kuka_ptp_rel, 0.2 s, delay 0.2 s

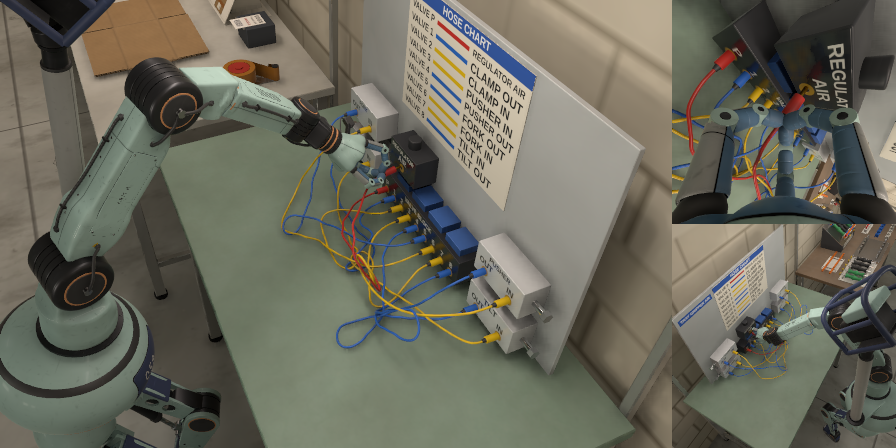R joints -40 26 96 98 -31 -35, 570 337 149, 76 5 -65, 51 -66 55, 1, tips 0 -9 133, 6 4 130, -7 7 134. Torso joints 221. Base. Camera 447 -811 1105, 1 72 -70, 100 -2 0

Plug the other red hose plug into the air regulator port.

PTP_REL {A1 0.16, A2 0.36, A3 -0.79, A4 0.70, A5 0.08, A6 -0.91}
GRIP(0.0)
SET_thumb({thumb_x 0.0, thumb_y 1.0, thumb_z -0.8})
SET_index({index_x -1.1, index_y -0.8, index_z -1.1})
SET_middle({middle_x 1.8, middle_y -1.0, middle_z -1.8})
